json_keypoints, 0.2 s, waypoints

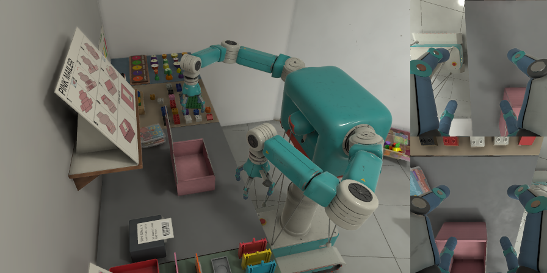R 534 -263 950, 0 0 -100, -70 71 0, 100, tips 0 -56 123, 56 0 123, 0 57 123, -57 0 123. L 412 247 951, 0 0 -100, 71 71 0, 100, tips 0 56 123, 57 0 123, 0 -57 123, -57 0 123. Base. Camera 712 866 1721, -16 -75 -64, -98 21 0
{"right": {"points": [534.0, -263.0, 1070.4, 576.4, -305.1, 950.3, 492.1, -220.1, 950.4], "thumb": [0.0, -56.4, 123.0], "index": [56.3, 0.0, 123.1], "middle": [0.0, 56.8, 123.4], "ring": [-57.1, 0.0, 123.0]}, "left": {"points": [411.6, 247.0, 1070.8, 454.4, 289.1, 950.9, 369.6, 204.6, 950.7], "thumb": [0.0, 56.5, 123.1], "index": [56.7, 0.0, 123.1], "middle": [0.0, -56.6, 123.1], "ring": [-56.7, 0.0, 123.1]}, "base": [0.0, 0.0, 0.000]}

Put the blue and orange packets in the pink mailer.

{"right": {"points": [534.8, -263.1, 1069.7, 577.3, -305.3, 949.7, 492.7, -220.0, 949.8], "thumb": [0.0, -55.9, 122.9], "index": [56.7, 0.0, 123.1], "middle": [0.0, 57.1, 123.4], "ring": [-57.2, 0.0, 122.9]}, "left": {"points": [412.5, 246.8, 1070.3, 455.0, 288.9, 950.4, 370.5, 204.5, 950.3], "thumb": [0.0, 56.4, 123.0], "index": [56.4, 0.0, 122.7], "middle": [0.0, -56.3, 123.3], "ring": [-56.4, 0.0, 123.7]}, "base": [55.8, 0.4, -0.010]}
